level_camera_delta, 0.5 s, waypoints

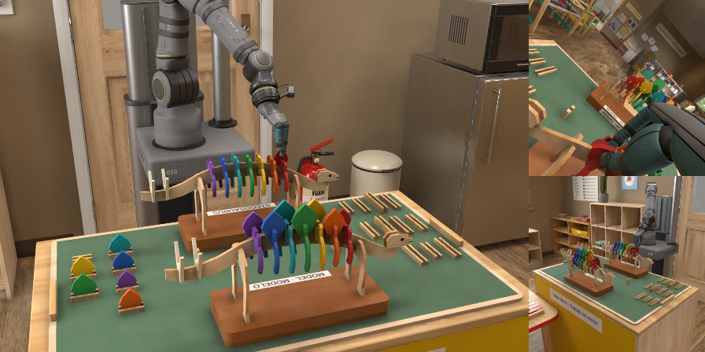R 39 459 1232, 6 99 -14, 27 -15 -95, 0, tips 13 31 104, 14 47 105, 5 38 56. Base. Camera 653, 0 39 92, 100 0 0

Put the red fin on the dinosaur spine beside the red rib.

R500497500500500500505t500497500i499505500m500500500 B500500500
